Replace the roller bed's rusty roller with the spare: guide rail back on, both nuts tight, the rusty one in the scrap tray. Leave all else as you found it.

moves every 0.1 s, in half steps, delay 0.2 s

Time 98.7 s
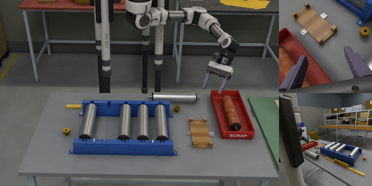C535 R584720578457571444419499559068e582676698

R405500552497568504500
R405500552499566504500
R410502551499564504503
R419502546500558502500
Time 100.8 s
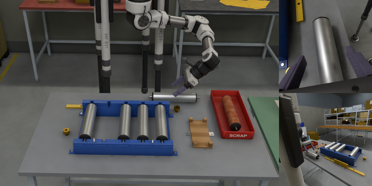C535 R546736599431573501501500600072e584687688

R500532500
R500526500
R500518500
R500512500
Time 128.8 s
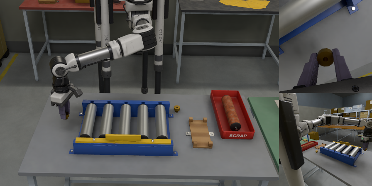C535 R427721531500600499474499403027e508651570

R578494437500454500500
R583500434500456500500
R581500435500456500500
R573500442500460500500
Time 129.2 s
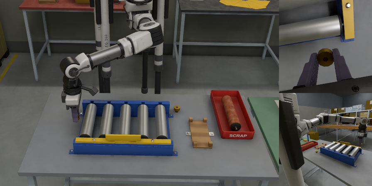C535 R442718519500600500508500400027e515648571

R562500450500466500500
R543500465500476498500
R524500478500486498500
R510500490
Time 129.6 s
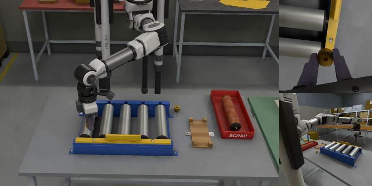C535 R457718508500600500535500406027e520649572

R505500497498498500500
hold
R500498500500500500500
hold
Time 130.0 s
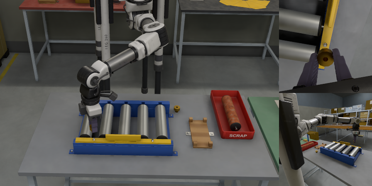C535 R459718506501600500539499408027e520649572

hold
R500506502500498500500
R498512502500496500500
R498522500500492500500
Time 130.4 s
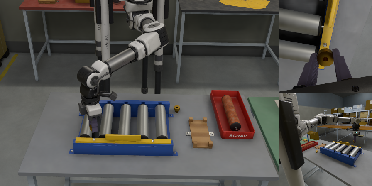C535 R459718506500600500540500408027e520649572

R498530500500488502500
R498532502500488502500
R498526502500492500500
R498520500500496500500
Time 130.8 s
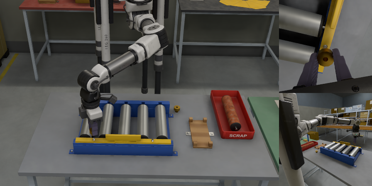C535 R459723506500600500545500411027e520651572

R500516500
R500512500
R500508500500508500500
R500504500500550500500
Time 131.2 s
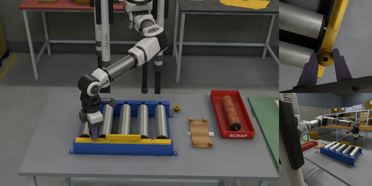C535 R459727506500600500548500412028e520653571

R500504500500594498500
R498504500500618498500
R496504499500624500500
R498504500500624500500
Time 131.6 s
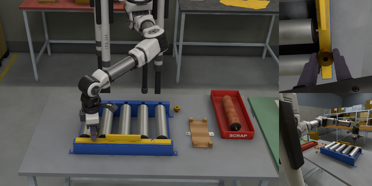C535 R459728506500600500494500400027e520655571

R498504498498624500500
R500504500498624500500
R500504500498624500500
R500504502498624500500
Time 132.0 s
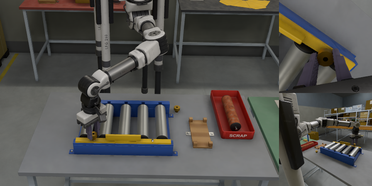C535 R459728506500600500425500434027e520657571

R498504502498624500500
R498504502500626500500
R496504501500626500500
R498504502500624500500
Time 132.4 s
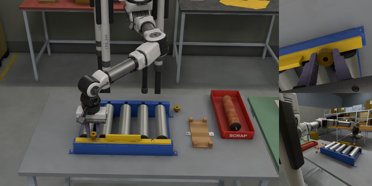C535 R459728506500600500401500517027e521658571

R498504502500624500500
R498504502500624500500
R498504500500624500500
R498504500500624500500
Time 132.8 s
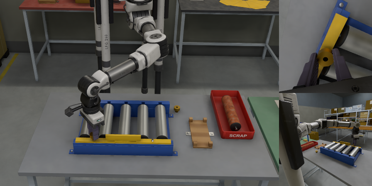C535 R459728506500600500452500588027e521660571

R498504502500624500500
R498502502500626500500
R498500502500626500500
R498498500500624500500
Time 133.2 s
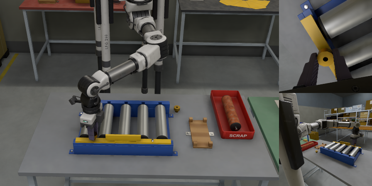C535 R459728506500600500538500592027e521661571

R498496500500624500500
R498494500498624500500
R498492500498624500500
R498492500500624500500
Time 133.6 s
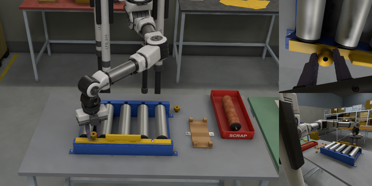C535 R459728506500600500596500527027e521662571

R498490500500616500500
R498490500498574502500
R498490500500530502500
R498488500500506500500
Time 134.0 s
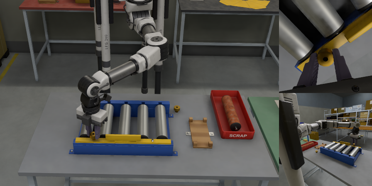C535 R459728506500600500583500444027e522663571

hold
R498490500
R498494500
R498498500500500500512
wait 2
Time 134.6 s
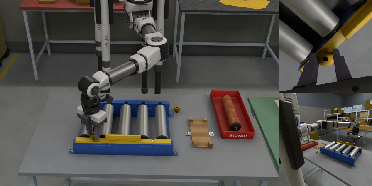C535 R459728506500600500582500442027e521663571

hold
hold
hold
hold
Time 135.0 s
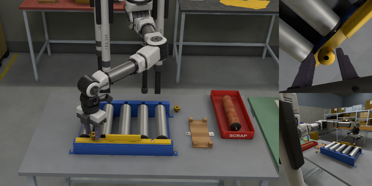C535 R458728506500600500581500442039e521663571

hold
hold
R502500500
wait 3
R500500500498452502500
R500500500498404502500
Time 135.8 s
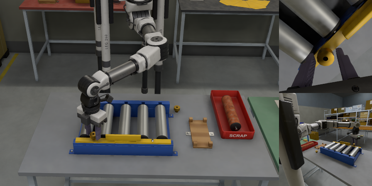C535 R459728506500600500582500442039e521663571

R502500500500384500500
R500500500500384500500
R500500500500384500500
R502500502500384500500
